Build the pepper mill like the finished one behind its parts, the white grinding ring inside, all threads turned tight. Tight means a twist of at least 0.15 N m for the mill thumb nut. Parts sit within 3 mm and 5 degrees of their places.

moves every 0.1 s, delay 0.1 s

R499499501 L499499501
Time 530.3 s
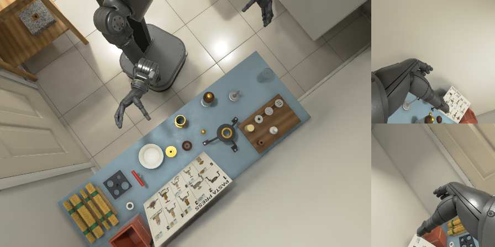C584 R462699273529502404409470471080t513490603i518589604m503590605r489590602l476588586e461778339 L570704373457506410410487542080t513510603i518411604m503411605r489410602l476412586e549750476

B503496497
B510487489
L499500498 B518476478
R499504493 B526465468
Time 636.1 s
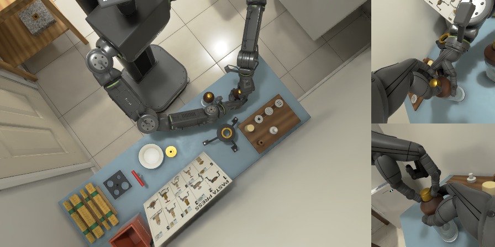C584 R572784319531542585594500466041t514512604i520566605m505566605r492537546l481535542e464754280 L571772317500600502479498598016t514475604i520446605m504445605r491466551l482466546e566701409

L499499500498562501500t498480493i498509498r500499498
L498499500498565501500r500499498l500499498
L497499500498567502500i499510497r500499498e496526459
L496498500498560502500
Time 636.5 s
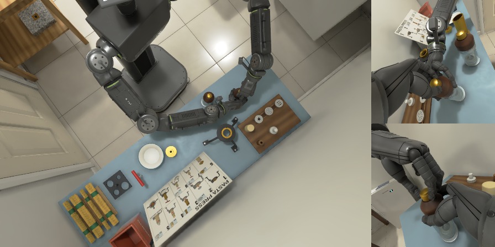C584 R572784319531543585594500466041t514512604i520566605m505566605r492537546l481535542e464754280 L572772317501600502542498591016t515475604i520445605m504446605r492465549l482466544e568714407

L496498500499542502500
Lt496480493r500499499
hold
Rt497515498
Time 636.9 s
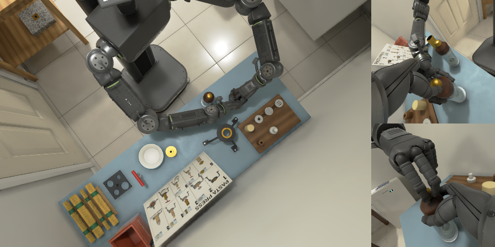C584 R572784319531542585594500466041t514512604i520565605m505566605r492537546l481535542e464754280 L572772317500600500581500559016t515475604i520446605m504447605r492465547l482465543e566718397

Lt495480492
hold
Lt496487496i499506498m501505498
L497499501501499500500t499498500i500501500m500501500
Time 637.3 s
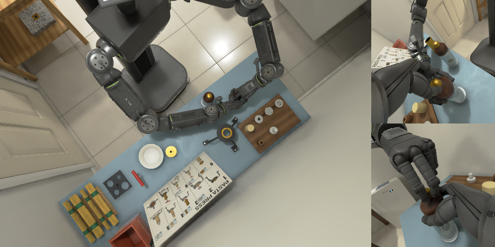C584 R572784319531543585594500466041t514512604i520565605m505566605r492537546l481535542e463754280 L572772317500600500582501557016t515475604i520446605m504447605r492464547l482465543e566718396

L497499501501493500500t500501500i500499500m500499500
L497499500501483500500t500501500i500498500m500498500
Rt496514498 L498500500501469499500t500501500i500497500m500497500e505492525
L499500500500452499500t500501500i500497500m500497500
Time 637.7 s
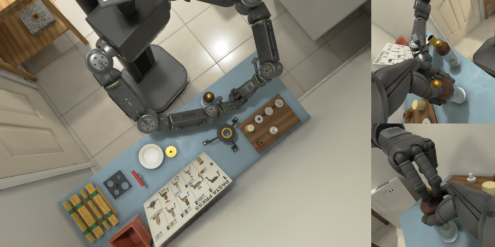C584 R572784319531542585594500466041t514512604i520566605m505566605r492537546l481535542e464754280 L571772317500600500576500565021t515479605i520445605m504445605r492464547l482465543e566718398

R498502501 L499500501500440499500t501502499i500497500m500496500e503472536
L498499500499437500500t501502499
L498498500498439500500t500502499r500500501l500500501
L497498500498442501500t498501500i500499500m501499500r500501503l500501503e495462503
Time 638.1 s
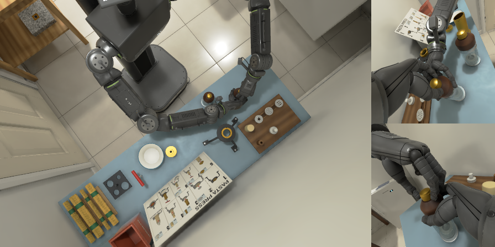C584 R572784319531542585594500466041t514512604i520566605m505566605r492537547l481535542e464754280 L572773317502600502524497597026t515481604i520441605m504441605r492464547l482465543e568710408

R499502501 L497498500498444501500m501499500e497480499
L498498499498444501500r500501505l501502504
L500498499498438500500t499500500l500500503
L502498498498432499500
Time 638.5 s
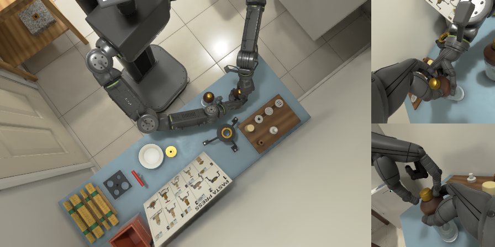C584 R572784319531543585594500466041t514512605i520566605m505566605r492537547l481535542e464754280 L571773318499600503464497593028t514481604i520441605m505440605r492465551l482467547e566702409

L502498498498427498500r500500502l500500501e494499457
L502498498498429497500l500500501e490495449
L501498499499447497500i499499500
L500498500r500500501
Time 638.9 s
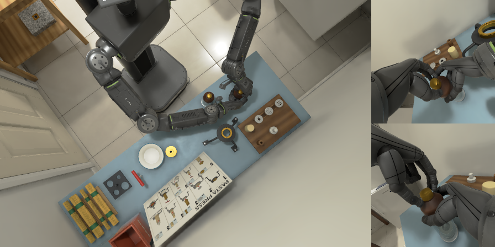C584 R572784319531543585594500466041t514512605i520566605m505566605r492537547l481535542e464754280 L571773317498600500410498544028t513481604i520441605m505440605r492466554l482466549e565701399

L499498501500486499500l501500501
L500499501r500501501l501501501
hold
L500500500
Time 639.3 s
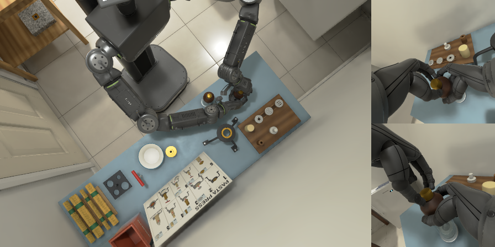C584 R572784319531543585594500466041t514512605i520566605m505566605r492537547l481535542e464754280 L572772317500600500404500526029t513481604i520440605m505440605r492466555l482467550e564701393

Lt499498500i500501500m500502500e498496496
L499500500t499496500i500504500m500504500
Lm500504500e497493495
L499500500t500496500i500504500m500504500
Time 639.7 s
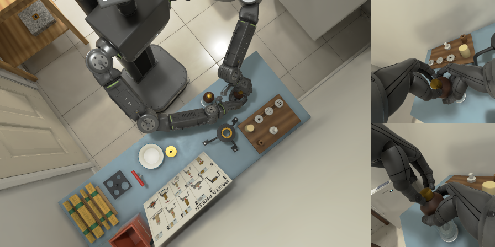C584 R572784319531542585594500466041t514512605i520566605m505566605r492537547l481535542e464754280 L572772317500600500403500526024t512479604i520442605m505443605r492466555l482467550e563700393

Lt500497500i500504500m500504500
Lt500501500i500504500m500502500
Lt500501500i500502500m501500500
Lt501486496i499505498m500506497r500500499l500500499
Lt503473490i498511496m500513494r500500498l500500498
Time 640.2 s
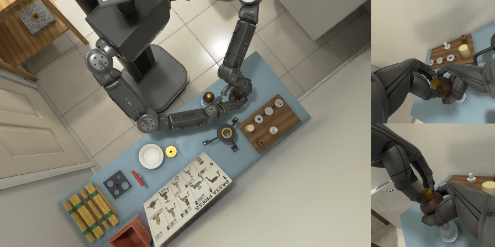C584 R572784319531542585594500466041t514512605i520566605m505566605r492537547l481535542e464754280 L572772317500600500403500526020t512478604i520446605m505445605r492466555l482467550e563698392

Lt503472489i498512495m499514494r500500497
Lt503476491i499512496m499513495l501500498
Lr500500498l501499498
L500499500500501500500r500500498
L500499500500506500500t502476490r500500498l500500498
L500499500500513500500
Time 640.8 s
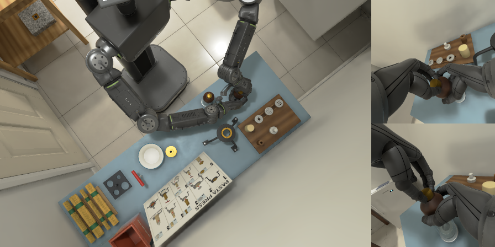C584 R572784319531542585594500466041t514512605i520566605m505566605r492537547l481535542e464754280 L571772317500600500404500526016t513475604i520447604m505446605r492466552l483467546e563698392

L499500500500524500500r500500498l500500498
L499500500500534500500e506501525
L499500500500542500500
L499499500499545500500t500473488i498513495m500513494r500499498l500499499e505500529
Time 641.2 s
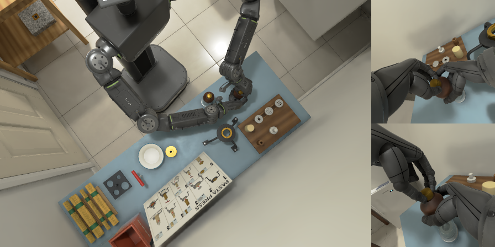C584 R572784319531542585594500466041t514512605i520566605m505566605r492537546l481535542e464754280 L571772317500600500411499546015t515475604i520447605m504446605r492467549l482467544e564699397

L499499500499547500500t499470486i498514494m500514493
L498500501499547500500t499468484i497516494m501516493
L498500500499547500500t498468484m501515492r499499499l500499499e504510520
L498500500499547500500m501516492e504514516
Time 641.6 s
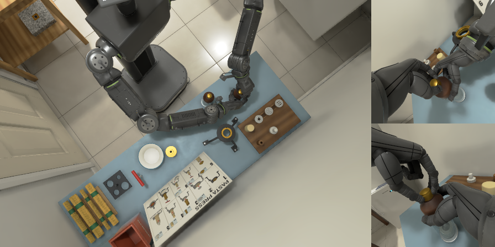C584 R572784319531543585594500466041t514512605i520566605m505566605r492537546l481535542e464754280 L571772317500600501444499583014t517474604i520447605m504447605r492466548l482466543e566699405

L499500500499547500500t496469484m500516492
L499499500499545500500t495470485r500499500
L498499499499534500500t494471486i499516494m500515493
Lt493472486i499515494m500514493
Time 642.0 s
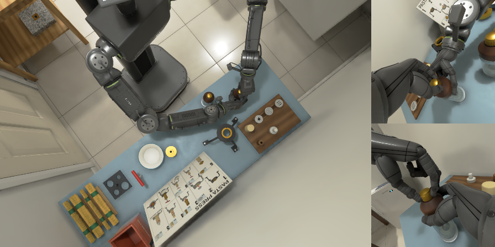C584 R572784319531543585594500466042t514512605i520566605m505566605r492537546l481535542e464754280 L572772317500600501490499600014t518474604i518446605m505447605r491465547l482465543e567703410

R498502502 Lt492472487
Lt492473488i499514495m500513494
Lt491473488
hold
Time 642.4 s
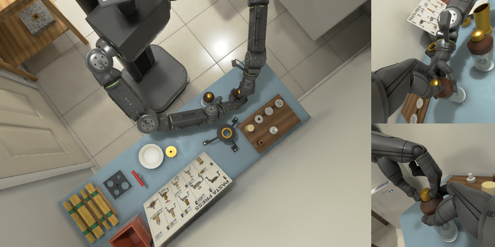C584 R572784319531543585594500465041t514512605i520566605m505566605r492537546l481535542e463754280 L571772317500600500507500600014t518474604i519447605m504447605r492464547l482465543e567706410

Lt490474488i499513495m501512494
L499499500500502500500t490475488i499512496
Rt495515497i500495499m499495500 L499499500500508500500t489475488
L498499500500513500500t489474488
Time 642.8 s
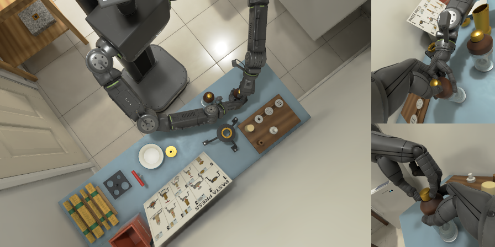C584 R572784319531543585594500466041t514512605i520566605m505567605r492537546l481535542e464754280 L571772317500600500508500600015t517475604i519447605m504447605r492464547l482465543e567706410

L498499500500513500500t489473487
Rt495513497
hold
hold
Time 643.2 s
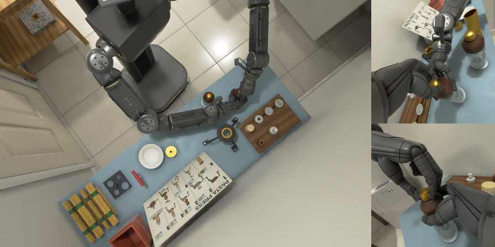C584 R572784319531543585594500465042t514512604i521566605m505567606r492537546l481535542e463754280 L571772317500600500519500598015t515475604i520448605m504446605r492464547l482465543e568709410

L499500500t490473487m500515493
hold
L500500500500502500500t490474488i499509497
L500500500500508500500
L500500500500513500500i499507497
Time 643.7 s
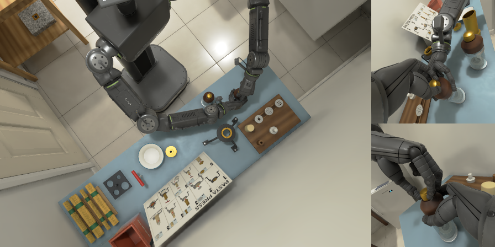C584 R572784319531543585594500465042t513513604i521567605m505567606r492537546l481535542e464754280 L571772317500600499520501598014t514474604i520450604m503446605r492464547l482465543e568710410

Rt496514498m500493499 L499500500500512500500
Lt491476489i499505498
Ri500493500
Rt496515497 Lt490475488i499506498
